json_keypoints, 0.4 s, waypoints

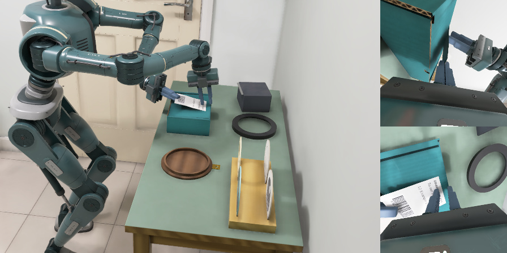R 597 -116 91, 20 0 -98, 98 -5 20, 20. L 482 -109 94, 83 -54 -14, 17 -1 99, 0. Base. Camera 528 -1600 858, 1 86 -51, 100 2 5
{"right": {"points": [572.9, -116.0, 208.6, 576.9, -114.6, 87.0, 616.4, -116.8, 95.0]}, "left": {"points": [382.8, -44.3, 111.1, 483.9, -109.3, 103.6, 480.5, -109.2, 83.8]}, "base": [0.0, 0.0, 0.000]}

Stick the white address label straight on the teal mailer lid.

{"right": {"points": [572.5, -116.4, 197.6, 576.7, -115.1, 76.0, 616.2, -117.4, 84.0]}, "left": {"points": [383.2, -44.0, 110.9, 484.2, -109.1, 103.7, 480.9, -109.0, 83.8]}, "base": [0.1, 0.0, 0.000]}
